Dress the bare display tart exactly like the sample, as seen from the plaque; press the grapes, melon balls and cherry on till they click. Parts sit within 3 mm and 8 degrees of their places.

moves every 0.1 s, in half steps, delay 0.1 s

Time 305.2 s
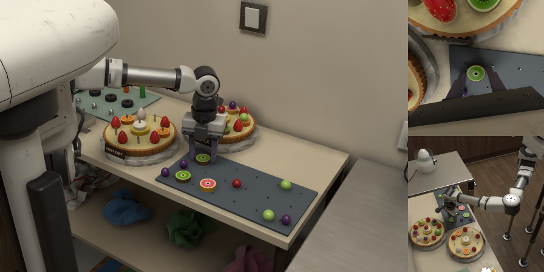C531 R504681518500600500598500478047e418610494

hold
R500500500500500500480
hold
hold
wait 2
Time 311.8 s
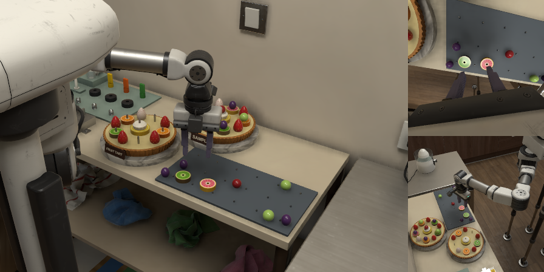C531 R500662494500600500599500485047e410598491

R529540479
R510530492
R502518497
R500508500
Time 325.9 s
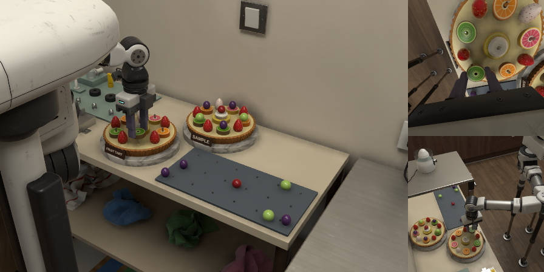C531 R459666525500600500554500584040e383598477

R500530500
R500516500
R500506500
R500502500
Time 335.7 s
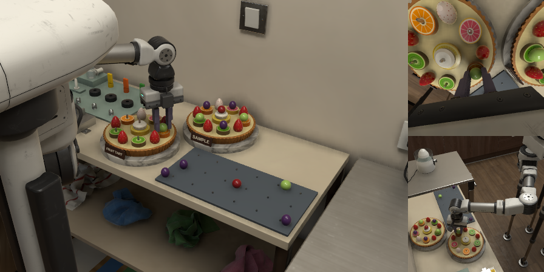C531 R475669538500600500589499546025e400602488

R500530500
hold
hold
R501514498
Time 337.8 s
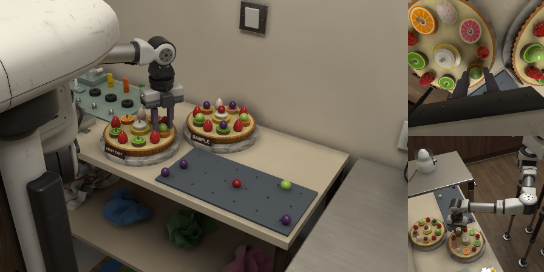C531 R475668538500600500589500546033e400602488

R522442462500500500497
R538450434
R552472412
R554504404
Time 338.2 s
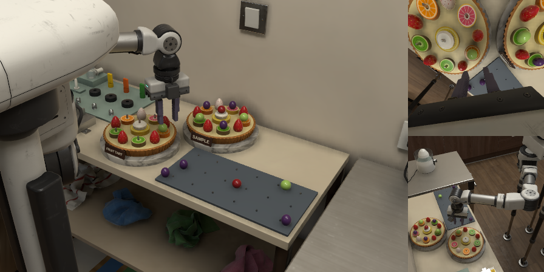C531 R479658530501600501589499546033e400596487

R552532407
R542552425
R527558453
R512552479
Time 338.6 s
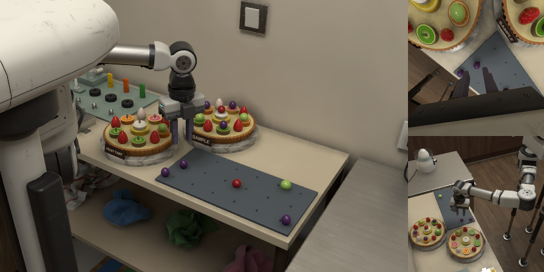C531 R490665511500600500589500546030e403597489

R505536493
R501518498
R500506500
hold
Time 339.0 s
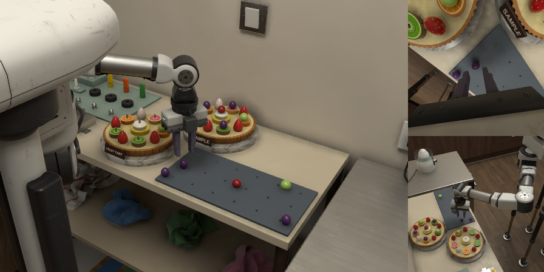C531 R491671510500600500589500546030e404601489

hold
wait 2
R499514502
R498532503
R499546502
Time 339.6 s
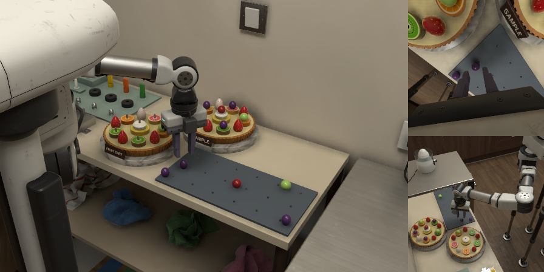C531 R491672510500600500589500546030e404601489

R497546501
R500534500
R500520500
R500508500
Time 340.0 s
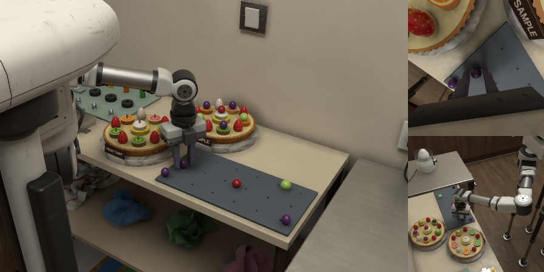C531 R491681510500600500589500546030e404605490

hold
hold
R500500500500502500480
hold
hold
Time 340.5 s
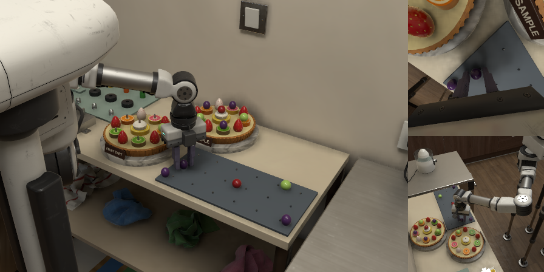C531 R491682510500600500589500546030e405606490

hold
hold
hold
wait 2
R500482500
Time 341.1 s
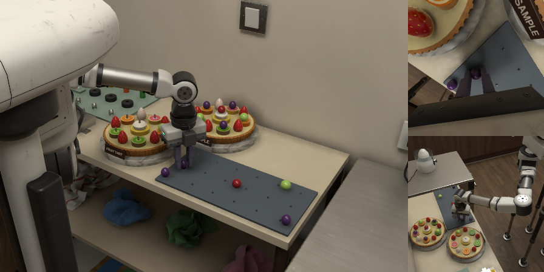C531 R491682510500600500589500546022e405606490

R499462502
R492430504
R482410509
R464402517
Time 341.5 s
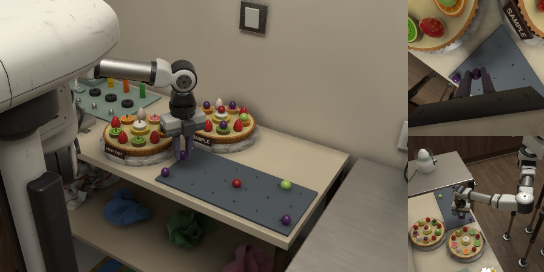C531 R490674511500600500589500546022e404602489

R446412526e458462476
R424432535e446476470
R410456542
R403480545
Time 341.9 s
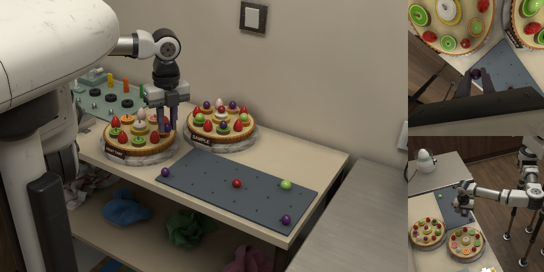C531 R477655516501600500589499546022e395594484

R409496544
R430512534
R454522521
R479522510
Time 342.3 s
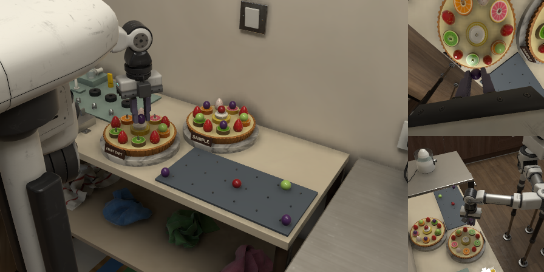C531 R462654523501600500589499546022e384594477

R493516503
R500508500
hold
hold
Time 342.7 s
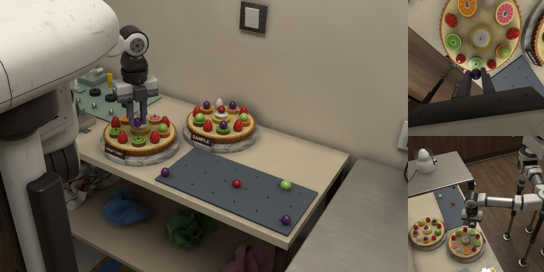C531 R459658524500600500589500546022e382596477

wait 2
R500520500
R499540502
R499550502
R500544500
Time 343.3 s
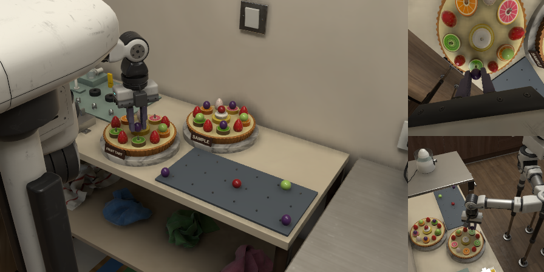C531 R459663525500600500589500546022e382598477

R500534500
R500524500
R500518500
R500520500
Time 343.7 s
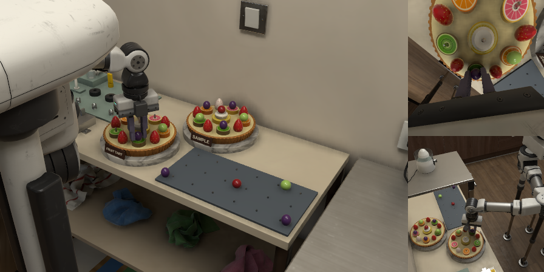C531 R459669525500600500589500546022e382601477

R500526500
R500530500
R500532500
hold
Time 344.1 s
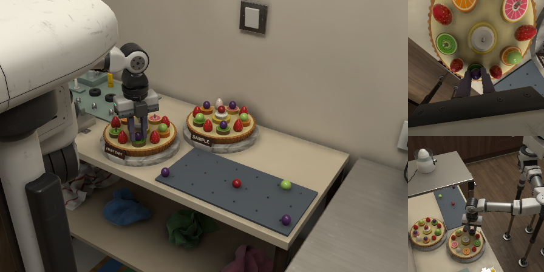C531 R459669525501600501589499546022e382601477

hold
hold
R500512500
R500500500
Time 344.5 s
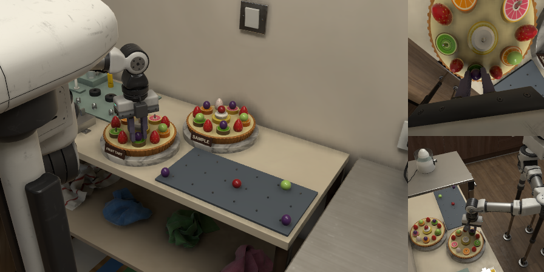C531 R459670525500600501589499546022e382602478

R500496500
hold
hold
R500500500
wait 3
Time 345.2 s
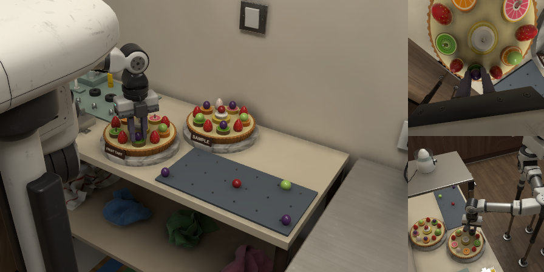C531 R459670525501600500589499546022e382601477

R500500500500500500510
R500500500500500500508
hold
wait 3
R498492499
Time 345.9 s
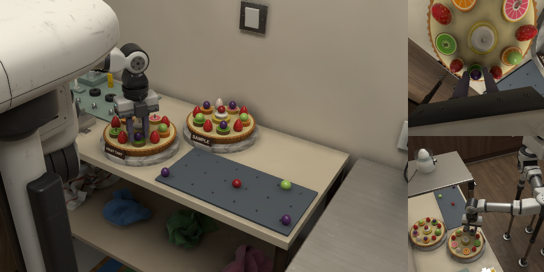C531 R459669525501600500589499546030e382601477

R498476499
R501456498
R507442497
R520442485499500502500
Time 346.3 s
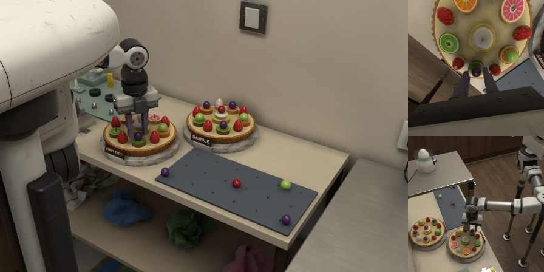C531 R459665524501600500589499546030e382599477

R548456463
R572470445
R586484436
R590490433
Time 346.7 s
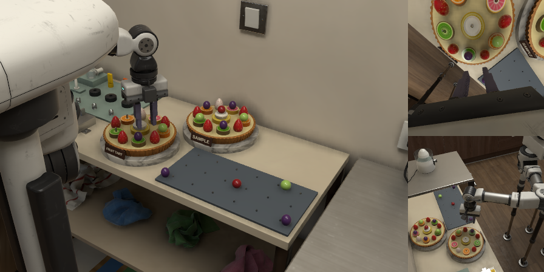C531 R465656519500600500589500546030e386593479

R591496432
R589498431
R589500431
R589500431
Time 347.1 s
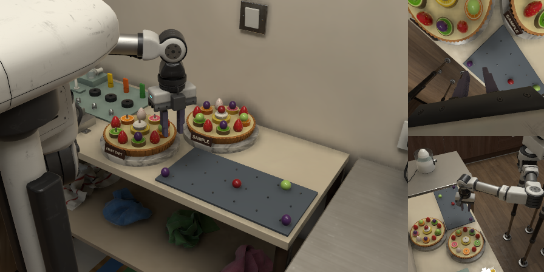C531 R484654506500600500589500546030e398591485

R591502432
R591504432
R591504432
R588506432
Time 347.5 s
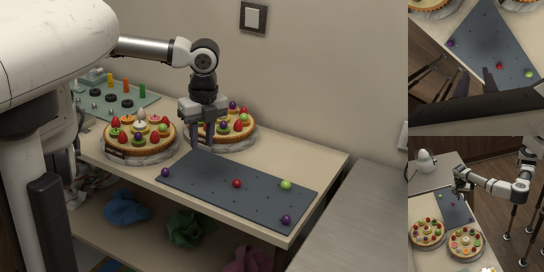C531 R505654491500600500589500546030e415590491

R588508432
R588510432
R588512432
R588516432
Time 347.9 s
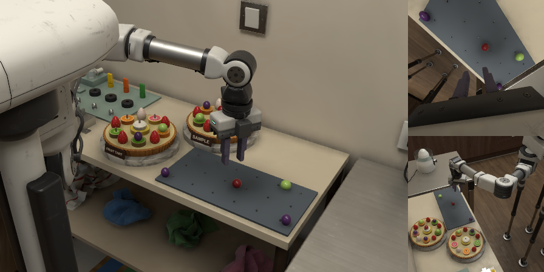C531 R521656479500600500589500546030e436589494

R588522432
R586528436
R581538439
R567544449
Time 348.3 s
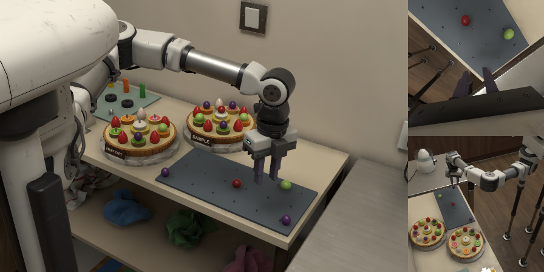C531 R542660463500600500589500546030e457592492

R543546466
R521540483
R506528495
R501516498
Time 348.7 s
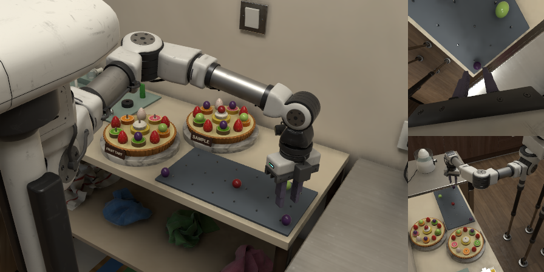C531 R552668456500600500589500546030e469597489

hold
hold
hold
hold
R500500500
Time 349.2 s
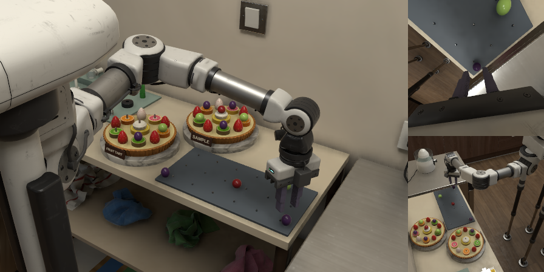C531 R552671456500600500589500546030e470598489

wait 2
R503516499
R504532498
R504546498
R501546498
R500534500
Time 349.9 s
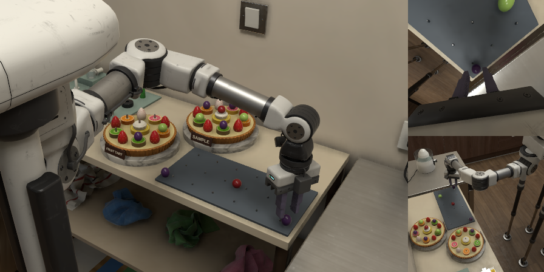C531 R553677456500600500589500546030e471601489

R500520500
R500508500
hold
hold
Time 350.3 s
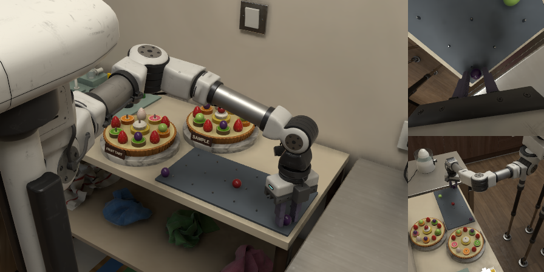C531 R553682456500600500589500546030e471603489

R500500500500500500480
hold
hold
hold
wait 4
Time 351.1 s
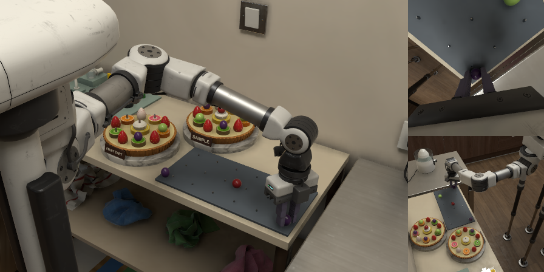C531 R553682456500600500589500546022e471603489

hold
hold
R499480502
R497458505
R484432523
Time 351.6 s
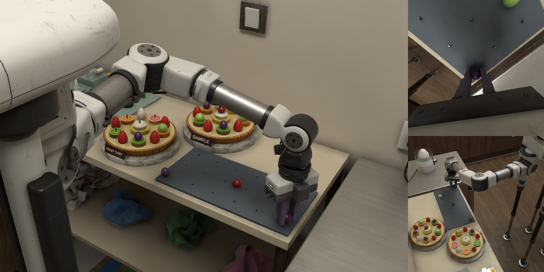C531 R553679456500600500589500546021e471603489

R466420542
R449424562
R438438576
R432454584
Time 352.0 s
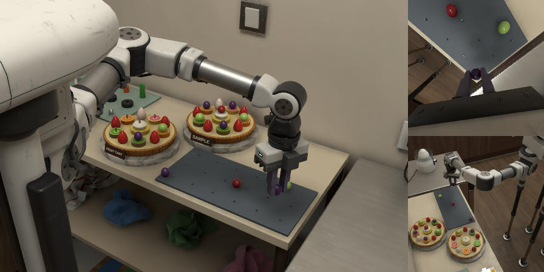C531 R545664465501600500589500546021e462595491

R428464589
R426474590
R425480591
R425484591e416502502
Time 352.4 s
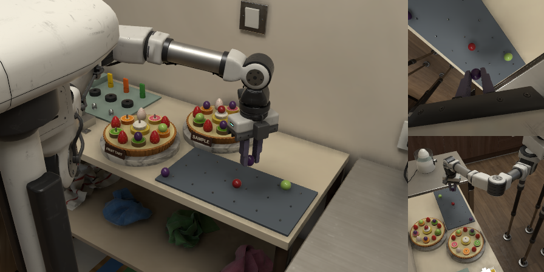C531 R532658481500600500589500546021e443590494

R426486592
R426490592
R425492591
R423494593
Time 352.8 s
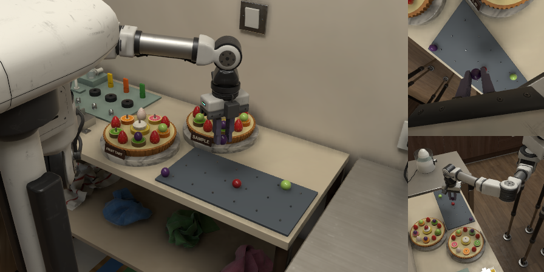C531 R514655502500600499589500546021e426591493

R423496593
R425496594
R426498592
R425500591
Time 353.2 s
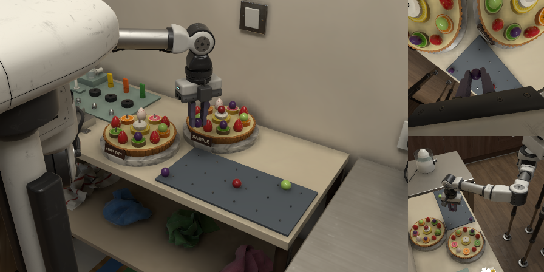C531 R498653520500600499589500546021e414592491

R425502591
R423502593
R425504594
R425506591502498501500
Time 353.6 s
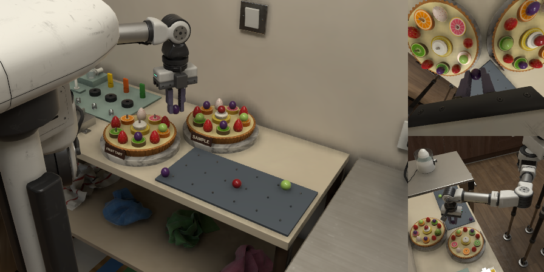C531 R482654539500600499589500546021e407594490

R429508585
R443512568
R460516550
R481516528
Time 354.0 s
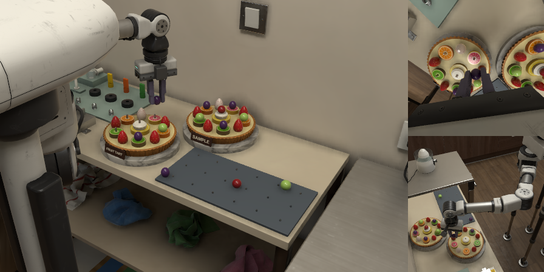C531 R468656555500600499589500546021e406596490

R493514510
hold
R501504498
hold
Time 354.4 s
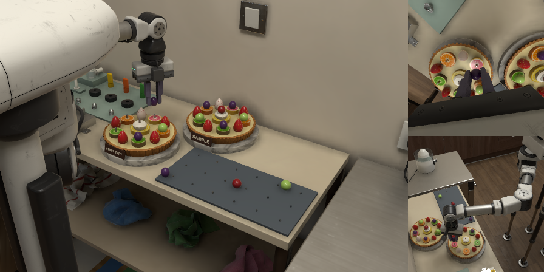C531 R467658557500600500589500546021e406598490

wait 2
R501518498
R502538497
R504548498
R503544499
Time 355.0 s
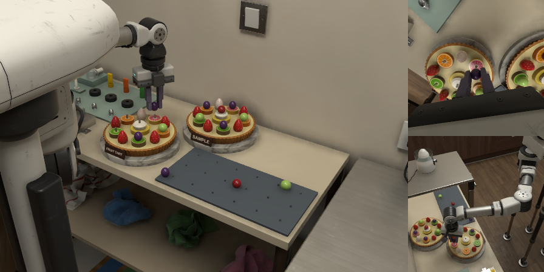C531 R467662556500600500589500546021e406600490

R500534500
R500524500
R500518500
R500520500
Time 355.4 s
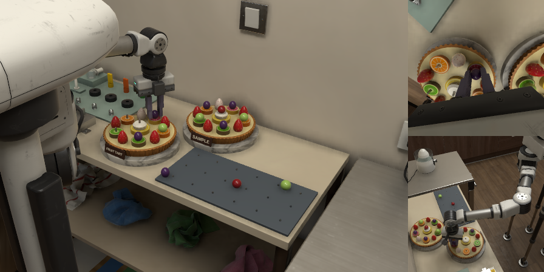C531 R467669557500600500589500546021e406603491

R500526500
R501530498
hold
hold
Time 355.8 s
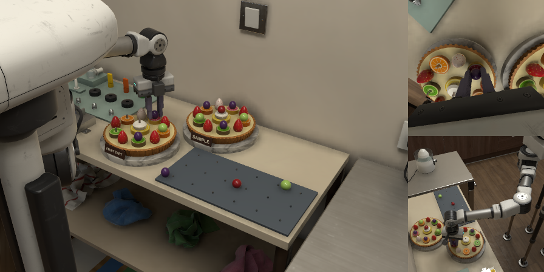C531 R467669557500600501589499546021e407603491

R501514498
R501500498
R501496498
hold
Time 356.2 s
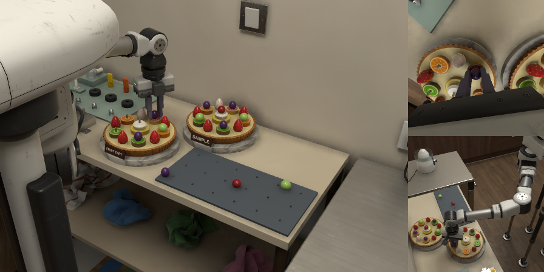C531 R467669557500600501589500546021e406603490

hold
R500498500500500500500
hold
hold
hold
R500500500
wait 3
R500500500500500500510
R500500500500500500508
hold
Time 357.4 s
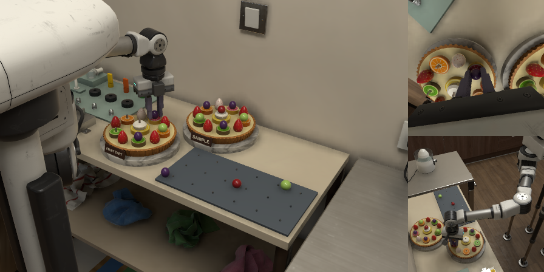C531 R467669557500600501589499546021e406603490

hold
R500496500
R500478500
R502456497
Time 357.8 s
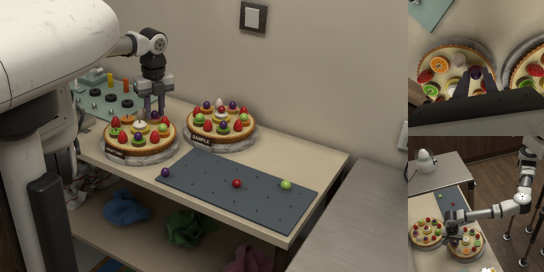C531 R467668557500600501589499546029e406603490

R507440493
R521440483497500501504
R549452464
R579470443
